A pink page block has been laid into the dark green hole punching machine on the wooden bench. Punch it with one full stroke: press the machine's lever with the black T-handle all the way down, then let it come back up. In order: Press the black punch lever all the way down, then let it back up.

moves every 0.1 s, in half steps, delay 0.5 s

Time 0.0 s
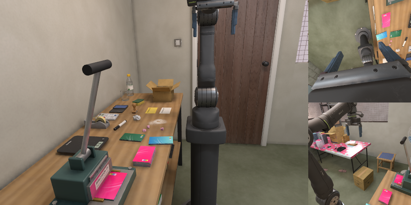C518 R551500420500600500402500521110

hold
R486500497
R463500491497500503493
R437502483496500504500
R415502479496500507489
R401504473494498508500
R400502474494498508484
R397502474494500508500
R396504473494500508496
R399504473494500508500
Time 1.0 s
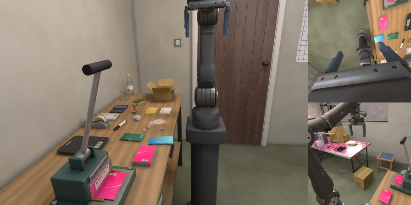C518 R542500418498600498402499521110

R399502473494500508496
R397502474494500508500
R400502474494498508496
R397504474493498510500
R397502474493500510495
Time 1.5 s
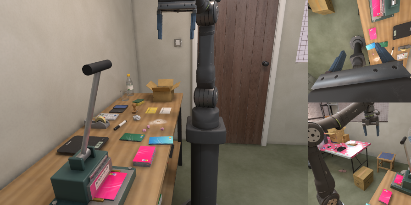C518 R515501411492599493402493521090

R400502474494500508500
R399502473494500508500
R414502477496500507500
R432502482496500507500
R458502488
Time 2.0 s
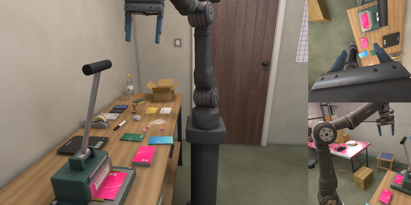C518 R489501404485598487403488520077

R483500497499500501497
R499500499500500500497
hold
hold
R500500500
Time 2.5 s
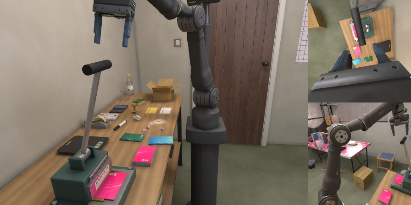C518 R467502398480596483404483521077

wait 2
R496518496
R492540491
R489564486
R490576481
R500584477
R514580478
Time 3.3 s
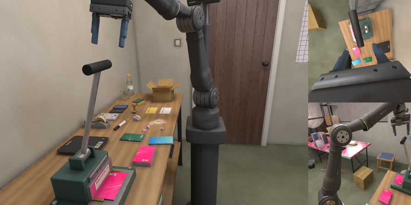C518 R466502398479596483404483521074

R533574479501500496500
R550568480503502492500
R568562481507502482500
R581562483513502473500
R588564482516500468500
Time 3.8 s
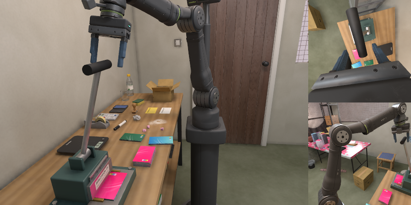C518 R464518394479596484404483521074

R589564483515500466500
R585570484509500466500
R585576484503498466500
R579582484499498473500
R574590484497500480500
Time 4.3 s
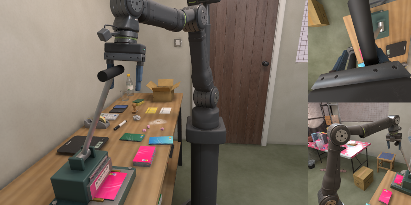C518 R478536389491599489403493521075

R564594485499500496500
R553602488501500507500
R567640488505500514500
R492484500501500499500
hold
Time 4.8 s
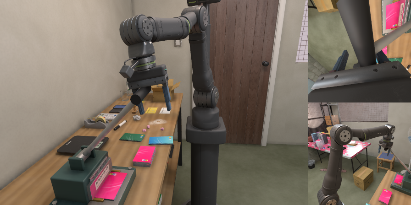C518 R501554385518598496404518521074

hold
hold
R496498501499500501500
R507516499500500503500
R521548502501500504500
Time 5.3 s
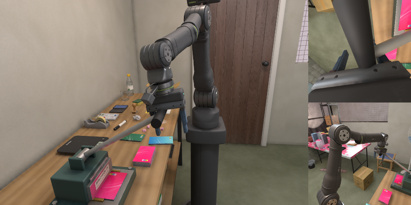C518 R509566382518598496404518521074

R534578498501500507500
R537598495501500513500
R541618494504500516500
R503502497500500500500
R489470500
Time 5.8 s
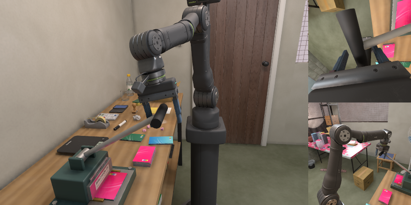C518 R506562383519598495404520521074

hold
hold
R497496503
R501502499
R513518502503500500500
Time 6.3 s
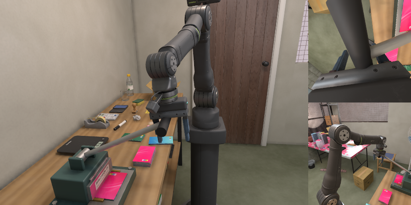C518 R511573382514599496403514521074

R525542500506500503500
R528574498506500509500
R528600495504498513500
R537642495507498516500
R499494499500500500500
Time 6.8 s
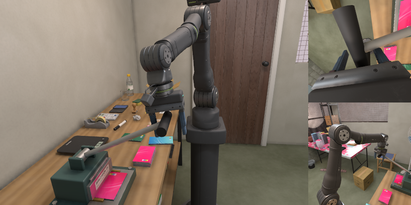C518 R509570382514599494403515521074

R489456500
hold
hold
hold
R511528500503498500500
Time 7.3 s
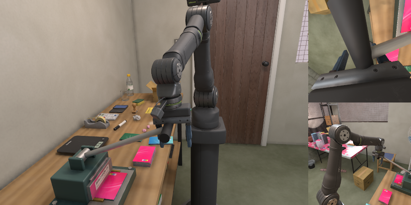C518 R513583382506600496403507522074

R523558503506498500500
R524590502506500506500
R517604500504500513500
R521644502507500513500
R499492499500500497500
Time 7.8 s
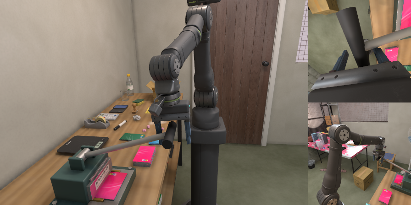C518 R512577381509599496403510522074

hold
R492458500
hold
hold
R508532500503500503500
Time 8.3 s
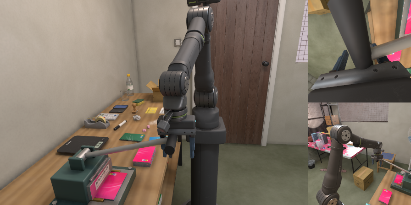C518 R515592381502600497402502521074

R518566505504500504500
R517596503506500506500
R507600502503502509500
R510610502
R499494499501500499500
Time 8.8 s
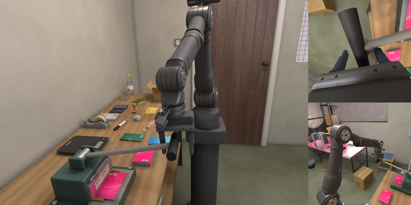C518 R514586381506600497402506521074

hold
hold
hold
R501500501
R503504500500500497500
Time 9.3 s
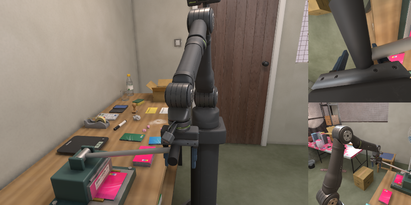C518 R516599381499600497402499521074

R507506504500500494500
R508526506503502494500
R507568504503502500500
R504588501503500506500
R501562501
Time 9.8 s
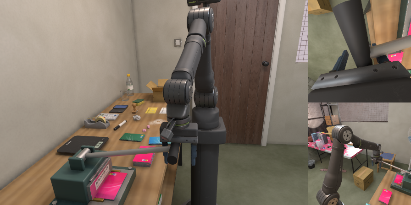C518 R515595381500600498402501521074

R500506500500500500500
hold
hold
hold
hold
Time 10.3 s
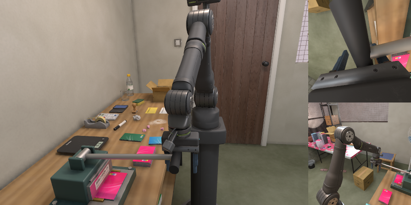C518 R517602381502600500402502522074

R500464500499500496500
R497426500499498493500
R490398501497498489500
R483396503497500483500
R473390507496500482500
R467392507496500482500
R459392509496500482500
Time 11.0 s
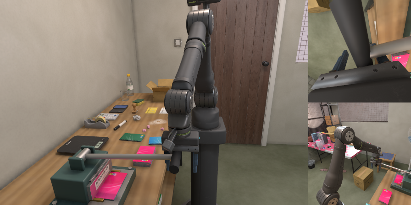C518 R517601381503600499402503522074

R452398511497500486500
R438404513500500497500
R426414516503500511500
R416418517502500523500
R413420517500500531500
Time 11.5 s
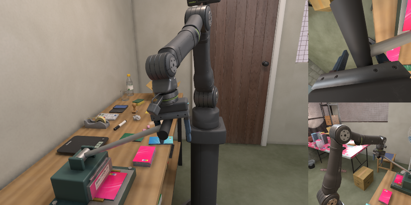C518 R512573382516599496404516521074

R412428516492502535500
R409432516485500537500
R411436517484500535500
R412438518485498531513
R429438519490498521500
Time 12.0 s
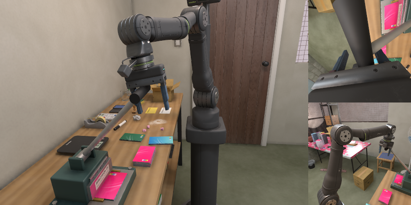C518 R495549386513599496403514521074

R450428520494500514535
R474410522
R490398524
R505390523
R515396519
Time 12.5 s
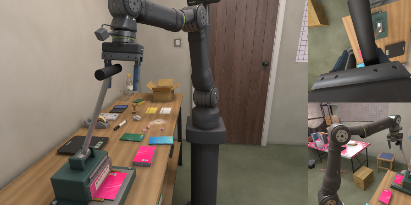C518 R472532390485598486403488521074

R520412514
R514442509
R507470504
R503488503
hold
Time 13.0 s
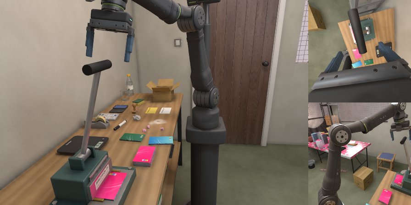C518 R465509396479596483404483521109

hold
hold
hold
hold
hold
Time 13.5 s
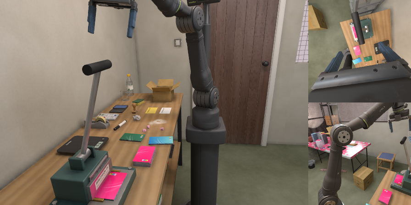C518 R469495398479596483404483521109

hold
hold
hold
hold
hold
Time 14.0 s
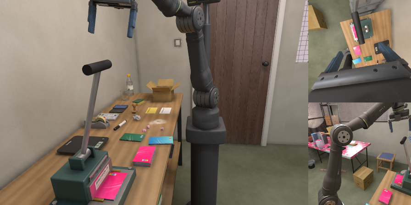C518 R469495398479596483404483521109

hold
hold
hold
hold
hold
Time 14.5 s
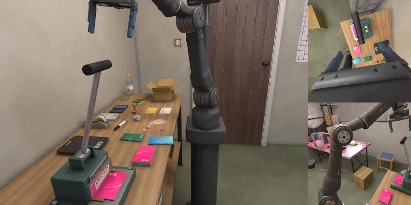C518 R469495398479596483404483521109

done
